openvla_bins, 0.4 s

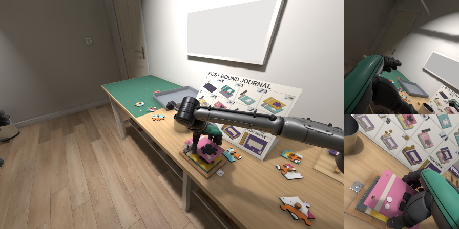R 121 121 526, 3 86 50, 80 -32 51, 84, tips 15 -1 125, 21 99 126, 4 97 125, -13 98 122, -27 93 108. L -351 45 268, 79 -21 57, 52 73 -45, 96, tips 15 12 123, 21 -106 124, 4 -106 125, -13 -107 122, -28 -104 102. Base. Head 8 17. Camera 452, -3 -85 -52

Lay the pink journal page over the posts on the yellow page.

127 135 133 128 128 128 184 128 128 128 128 128 128 128 128 128 128 128 128 128 128 128 128 128 128 128 128 128 255 128 128 128 128 128 128 128 128 128 128 128 128 128 128 128 128 128 128 128 128
